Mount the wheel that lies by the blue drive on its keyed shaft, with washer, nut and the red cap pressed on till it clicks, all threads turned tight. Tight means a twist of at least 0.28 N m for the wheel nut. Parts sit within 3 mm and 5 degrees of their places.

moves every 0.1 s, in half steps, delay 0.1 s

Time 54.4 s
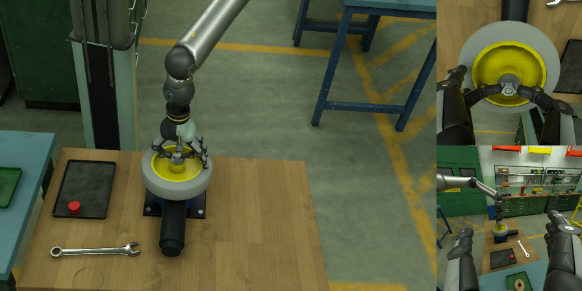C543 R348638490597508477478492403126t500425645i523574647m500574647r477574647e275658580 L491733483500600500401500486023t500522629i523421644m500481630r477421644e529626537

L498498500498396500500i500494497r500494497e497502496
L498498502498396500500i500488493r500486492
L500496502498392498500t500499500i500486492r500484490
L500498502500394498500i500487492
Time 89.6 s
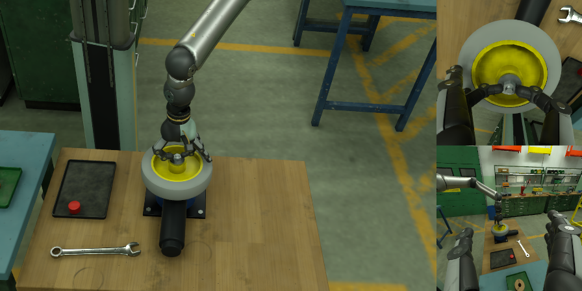C543 R348638490597508477478492403126t500425645i523574647m500574647r477574647e275658580 L492734483500600500407500463019t500520628i523415642m500483631r477422645e530626537

L498498502498428500500i500491493m500497500r500486492
L500498502498430500500t500501501i500491493r500487491
L500498502500432500500i500491492r500488491
L500500502500438500500i500491493r500491493
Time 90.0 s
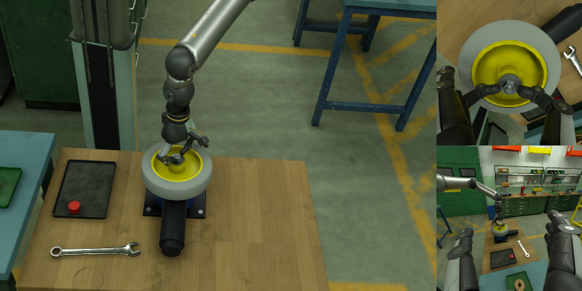C543 R348638491597508477478492403126t500425645i523574647m500574647r477574647e275658580 L492734483500600500440500420025t500522628i523405635m500479631r477406636e530628537

L498500502500448500500r500494495
L498498502500468498500r500497497e495496495
hold
hold
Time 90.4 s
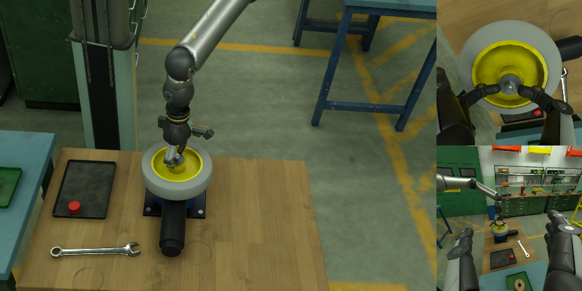C543 R348638490597508477478492403126t500425645i523574647m500574647r477574647e275658580 L491734483501600500468500405026t500523629i523397629m500479631r477399630e530628537

hold
L500498502500502502500t500498500m500502500
L502498502t500495500m500505500
L502500502500504502500m500505500
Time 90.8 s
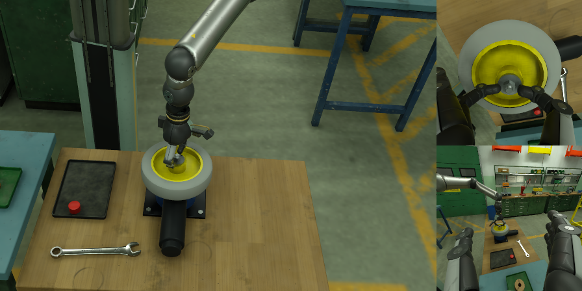C543 R348639491597508477478492403126t500425645i523574647m500574647r477574647e275658580 L492734483500600500467500406024t500522629i523397629m500480631r477398629e530628537

L500500502500508500500t500496500m500505500
L499498504500514500500t500497500m500505500
L498498502500520500500t500497500m500500499
L498498502500528500500t500499498m500506497r500501501
